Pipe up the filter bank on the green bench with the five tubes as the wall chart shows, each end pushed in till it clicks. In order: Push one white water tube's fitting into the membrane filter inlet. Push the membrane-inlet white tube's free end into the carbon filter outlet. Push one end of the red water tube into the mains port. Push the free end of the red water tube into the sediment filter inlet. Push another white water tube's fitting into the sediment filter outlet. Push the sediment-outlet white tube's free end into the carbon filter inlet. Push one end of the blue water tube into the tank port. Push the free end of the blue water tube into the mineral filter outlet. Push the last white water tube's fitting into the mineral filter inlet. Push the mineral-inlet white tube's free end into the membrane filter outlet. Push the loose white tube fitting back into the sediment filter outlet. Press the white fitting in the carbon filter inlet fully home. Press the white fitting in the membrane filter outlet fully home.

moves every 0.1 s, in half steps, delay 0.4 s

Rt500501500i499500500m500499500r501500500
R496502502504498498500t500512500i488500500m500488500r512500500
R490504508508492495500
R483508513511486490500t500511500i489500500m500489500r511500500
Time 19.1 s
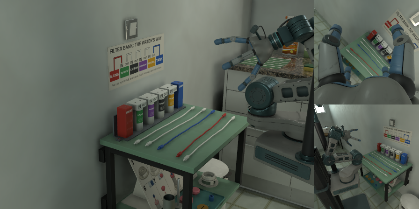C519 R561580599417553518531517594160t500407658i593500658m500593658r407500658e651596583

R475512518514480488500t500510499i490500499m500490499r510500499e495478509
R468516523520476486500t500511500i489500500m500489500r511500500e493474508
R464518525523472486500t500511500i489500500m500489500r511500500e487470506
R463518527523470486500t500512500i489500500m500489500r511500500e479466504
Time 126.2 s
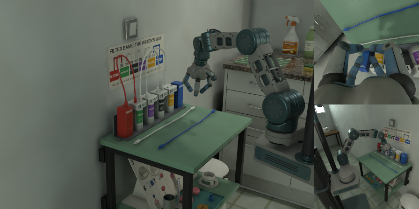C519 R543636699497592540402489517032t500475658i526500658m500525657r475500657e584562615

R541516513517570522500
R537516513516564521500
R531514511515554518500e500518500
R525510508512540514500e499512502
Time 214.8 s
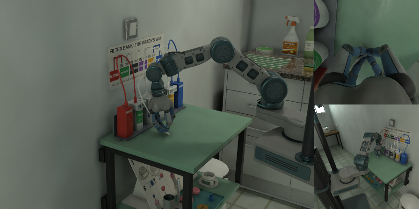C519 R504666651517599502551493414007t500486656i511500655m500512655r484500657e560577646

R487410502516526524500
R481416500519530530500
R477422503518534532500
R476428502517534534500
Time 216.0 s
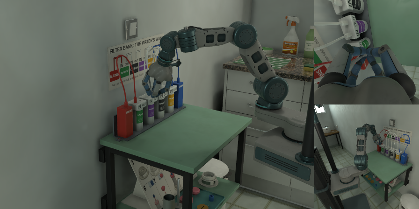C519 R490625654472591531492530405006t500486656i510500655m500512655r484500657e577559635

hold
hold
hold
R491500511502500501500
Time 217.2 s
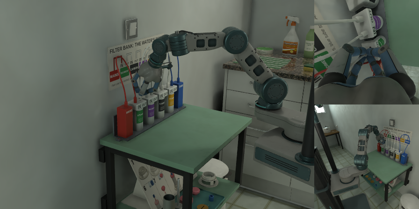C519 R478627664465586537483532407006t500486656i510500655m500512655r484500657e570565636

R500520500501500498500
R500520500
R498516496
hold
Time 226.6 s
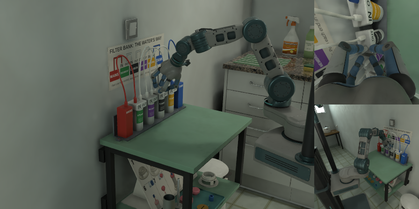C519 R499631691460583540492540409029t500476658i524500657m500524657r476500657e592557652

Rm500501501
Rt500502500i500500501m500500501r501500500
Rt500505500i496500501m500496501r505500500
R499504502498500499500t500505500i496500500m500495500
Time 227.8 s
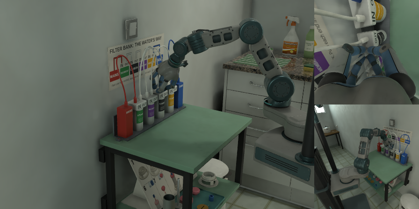C519 R497632694461583539492539408014t500482658i516500657m500515658r482500658e589558653

Rt500519489i475500483m500475483r528500484
Rt500522487i471500479m500470479r532500480
Rt500521488r530500481
Ri473500481m500472481
Rm500472480r531500480
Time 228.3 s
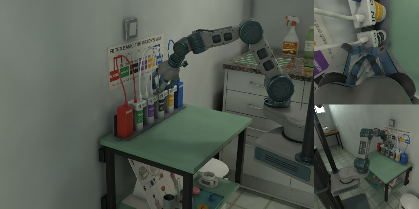C519 R497632693461583539492539408012t500482658i512500658m500512658r481500658e589558653

Rt500521488i472500480m500471480
Ri471500479m500470479r532500479
Rt500522487i470500478m500470478r533500478
Rt500523487m500469478
Rt500523486i469500477m500468477r534500477
Ri469500476m500468476r535500476
Rt500524485i468500475m500467475
Ri467500475m500467474r536500475
Rt500526484i466500473m500465472r538500473
Rt500527482i464500470m500463469r540500470
R498504499
R498510499m500463470
R500514500
R500518500
R499520502
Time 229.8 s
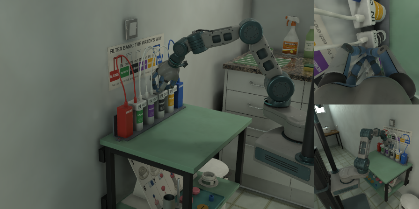C519 R497633693461583539492539408007t500483657i510500656m500510656r483500657e589558653

R499522502
hold
hold
R499506502
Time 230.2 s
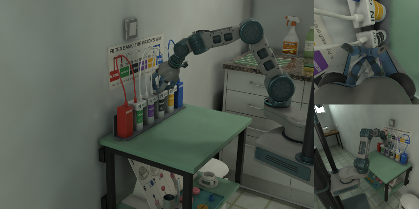C519 R497633693460583540491540409007t500483657i510500656m500509656r483500657e589558653

R498494499
R498492499
hold
hold
R500500500500500500500
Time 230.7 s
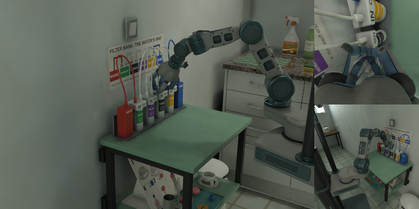C519 R497633693460583539491539409007t500483657i510500656m500509656r483500657e589558653

hold
hold
hold
hold
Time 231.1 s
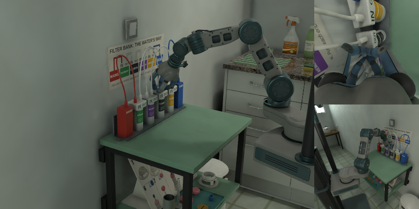C519 R497633693461583539492539408007t500483657i510500656m500510656r483500657e589559653

R500498500t500524485i468500475m500468474r536500474
R500496500t500512493i485500489m500485488r520500487
R498494499501500503500t500497499i507500499m500507499r500500498
Rt500492501i515500502m500515502r492500501
Rt500491501i516500502m500517502r491500501
Rt500492501i513500502r491500501
Rt500495501i505500501m500505501r496500501
Rr499500500
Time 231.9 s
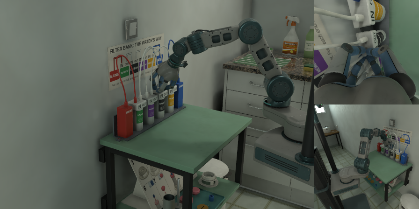C519 R497633693461583539492539408009t500482656i512500656m500511655r483500657e589558653

Rm500499500
hold
R504498498i503500502m500499500
R508490495t500501500i504500502
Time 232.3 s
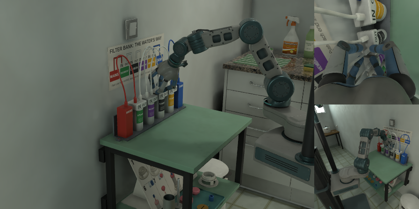C519 R497632693460583539491539408034t500473657i524500656m500526657r474500658e589558653

R515482486
R528478472t500502500i501500500
R537480454i499500500
R534480439i498500499
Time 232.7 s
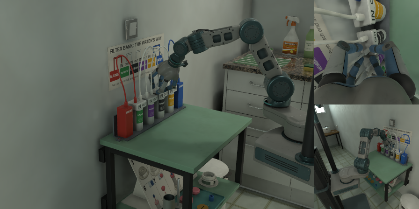C519 R497632693460583539492539408034t500472658i524500657m500526657r474500657e589558652

R512486433
R483496434501500498500
R467504455
R466508482
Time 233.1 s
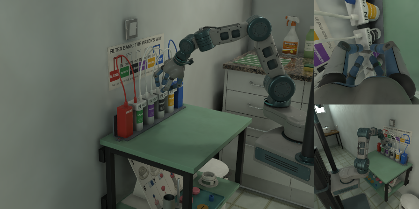C519 R504627685460583539491539408032t500474658i526500658m500525658r474500657e596555650

R478506501
R489502503
R497500501
hold
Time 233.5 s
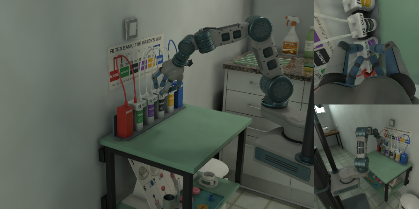C519 R500627674460583540492540409032t500474658i525500657m500525658r474500657e594554645

hold
hold
R491504511
R481510521
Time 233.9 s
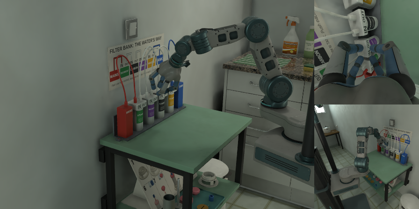C519 R498627674461583540492540409032t500474658i525500657m500525658r474500657e591555644

R471516529
R469516533
R474516529
R483514520
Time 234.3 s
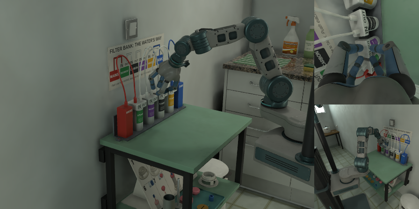C519 R497628676460583540492540409032t500474658i525500657m500525658r474500657e591555645

R491508511
hold
hold
hold
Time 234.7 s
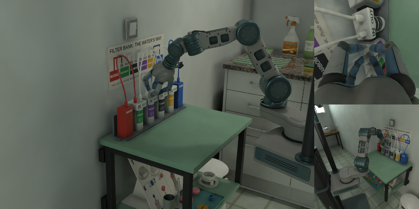C519 R491631682461583539492540409032t500474658i525500657m500525658r475500657e584559647

R498502499t500506499i496500500m500495500r504500500
R498504499
Rt500506500i496500500m500495500r504500500
Rt500504500i496500500m500495500r504500500
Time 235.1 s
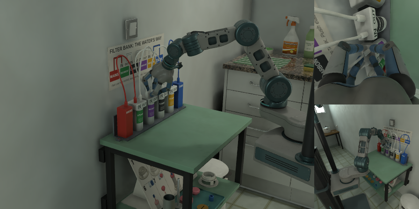C519 R490632683460583539492540409031t500474658i525500657m500524657r475500657e583559647

Rt500504500i496500500m500495500r504500500
Rt500505500i496500500m500495500r504500500
Rt500499500i496500500m500495500r505500500
Rt500499500i496500500m500495500r499500500
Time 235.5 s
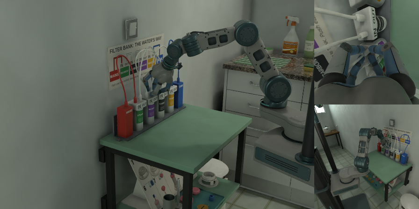C519 R490632683460583540492540409020t500481657i521500657m500520657r479500657e583559647

Ri496500500m500495500r500500499
Ri496500500m500497500r499500499
Ri495500501m500500499
Ri495500500m500501499
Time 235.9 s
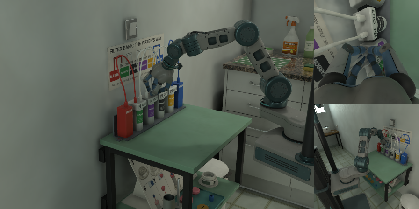C519 R490632683460583540492540409013t500482658i516500657m500514658r482500658e583559647

Rt500506497i493500496m500492496r506500497
Rt500516491i478500485m500475486r522500488
Rt500514493i481500487m500478488r520500490
Rt500513493m500479488r520500490
Rt500514493i481500488m500479487r520500489
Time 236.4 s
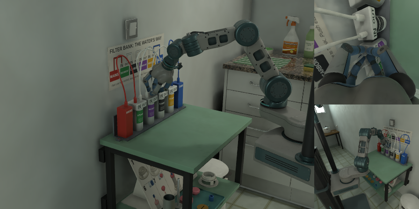C519 R490632682460583540492540409013t500481658i512500658m500513658r480500657e583559647

R499504502i480500487m500478486r521500488
R499510502t500515492i479500486m500477485r522500487
R499516502t500516491m500476484r523500486
R499522502t500517491i478500485m500475484r524500486
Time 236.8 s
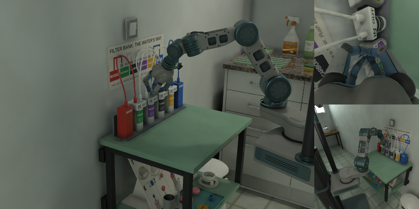C519 R490632682460583539492539409008t500483657i510500656m500510657r482500657e583559647

R499524502i477500484m500474483r525500485
R499524502t500518490i476500483m500473482r526500484
Rt500519490i475500482m500472481r527500483
Rt500519489i474500481m500471479r528500482
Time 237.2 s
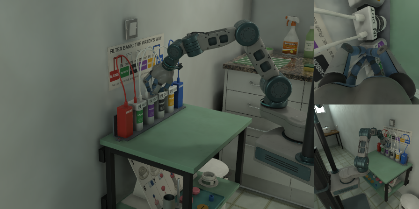C519 R490633682460583540491540409007t500483657i509500656m500510657r482500656e583559647

Rt500520488i473500480m500470478r529500481
Rt500521488i472500479m500469477r530500480
Ri471500478m500468476r531500479
R499516502t500522487i470500477r532500478
R500500500t500523486m500466474r533500477
R500494500i468500476r534500477
Rt500524485i468500474m500465472r535500475
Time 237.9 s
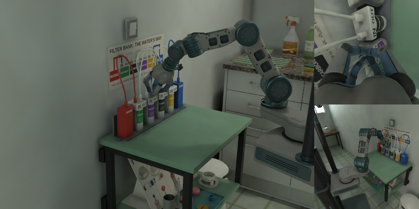C519 R490633682459582540491540409007t500483656i509500656m500510656r483500656e583559647

Ri467500473m500464471
Rt500520489i473500481m500470479r529500482
Rt500518490i475500482m500472480r527500483
hold
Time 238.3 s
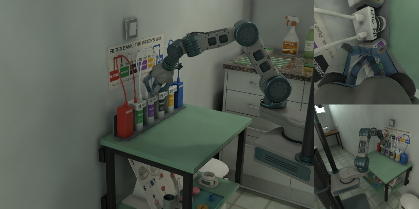C519 R490633682461583539492539408007t500484656i509500656m500510657r483500656e583559647

Rm500471480
R500494500
hold
Rt500520489i473500480m500469478r529500481
Rt500522487i469500477m500466475r532500478
Rt500525485i466500473m500463471r536500474
R500500500500500500500t500526483i465500471m500462468r537500472
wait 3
Rt500525484m500462469
R501498498t500518489i475500481m500472479r528500481
